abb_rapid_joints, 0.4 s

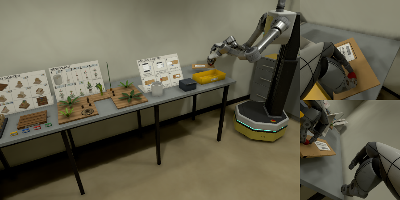R joints 18 20 -44 118 -13 -63 28, 605 -51 921, 50 0 -87, 76 47 44, 27, tips 14 21 134, 16 81 135, 7 47 80, -11 44 72. L joints 39 48 -64 112 20 -60 91, 625 124 855, 2 -34 -94, -100 -9 1, 6, tips 16 -35 134, 18 -67 135, 7 -47 71, -11 -41 63. Torso joints 761. Base. Camera 709 2234 1530, 25 -85 -47, -97 -25 -5
T_ROB_R: MoveAbsJ [18.5,20.1,-44.5,118.0,-12.8,-63.1,28.2], vmax, fine, tool0;
T_ROB_R: g_MoveTo 27.4;
T_ROB_R: Set_thumb [13.6,20.5,134.4];
T_ROB_R: Set_index [16.1,81.0,135.4];
T_ROB_R: Set_middle [7.0,47.2,79.9];
T_ROB_R: Set_ring [-10.8,43.7,71.6];
T_ROB_L: MoveAbsJ [39.2,47.7,-64.4,112.5,20.0,-59.7,91.4], vmax, fine, tool0;
T_ROB_L: g_MoveTo 5.8;
T_ROB_L: Set_thumb [16.1,-35.4,133.6];
T_ROB_L: Set_index [17.6,-67.3,135.3];
T_ROB_L: Set_middle [6.7,-47.5,70.7];
T_ROB_L: Set_ring [-10.7,-40.7,63.3];
Set_torso [761.5];
Set_base [0.0,0.0,0.0];

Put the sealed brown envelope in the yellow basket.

T_ROB_R: Set_thumb [13.2,20.5,133.6];
T_ROB_R: Set_index [16.0,81.4,135.2];
T_ROB_R: Set_middle [7.0,47.4,79.6];
T_ROB_R: Set_ring [-10.8,43.7,71.7];
T_ROB_L: MoveAbsJ [40.3,48.5,-63.7,114.3,22.0,-61.3,91.1], vmax, fine, tool0;
T_ROB_L: g_MoveTo 0.0;
T_ROB_L: Set_thumb [20.1,-53.4,127.6];
T_ROB_L: Set_index [19.6,-49.1,129.2];
T_ROB_L: Set_middle [6.6,-47.5,71.0];
T_ROB_L: Set_ring [-10.8,-41.0,63.3];
Set_base [0.0,-0.1,0.0];
